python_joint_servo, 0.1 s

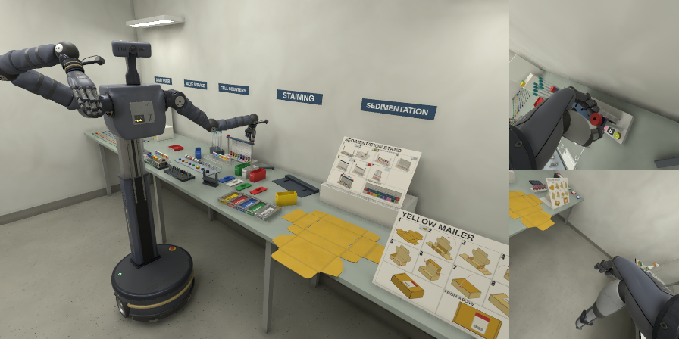R joints 9 120 21 118 109 -69 37, 425 -331 600, 0 0 -100, 100 0 0, 96, tips 15 -12 123, 21 106 124, 4 106 125, -13 107 122, -28 104 102. L joints -6 51 61 54 -9 -91 78, 102 851 200, 0 1 -100, 83 -55 0, 28, tips 15 -25 124, 24 -68 125, 6 -69 125, -10 -40 64, -22 -40 58. Torso joints 879. Base. Camera 1573 -670 777, -64 68 -36, 72 69 2
right.servo_j([0.154, 2.096, 0.362, 2.060, 1.908, -1.203, 0.648])
right.gripper.move(0.096)
right.move_thumb(0.015, -0.012, 0.123)
right.move_index(0.021, 0.106, 0.124)
right.move_middle(0.004, 0.106, 0.125)
right.move_ring(-0.013, 0.107, 0.122)
right.move_little(-0.028, 0.104, 0.102)
left.servo_j([-0.098, 0.897, 1.065, 0.942, -0.150, -1.586, 1.357])
left.gripper.move(0.028)
left.move_thumb(0.015, -0.025, 0.124)
left.move_index(0.024, -0.068, 0.125)
left.move_middle(0.006, -0.069, 0.125)
left.move_ring(-0.010, -0.040, 0.064)
left.move_little(-0.022, -0.040, 0.058)
torso.move(0.879)
base.move(0.000, 0.000, 0.000)

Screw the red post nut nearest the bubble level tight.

right.servo_j([0.159, 2.093, 0.360, 2.061, 1.908, -1.206, 0.647])
left.servo_j([-0.004, 0.956, 1.018, 0.807, -0.197, -1.639, 1.488])
left.move_middle(0.006, -0.068, 0.125)
left.move_ring(-0.010, -0.040, 0.066)
left.move_little(-0.022, -0.040, 0.059)
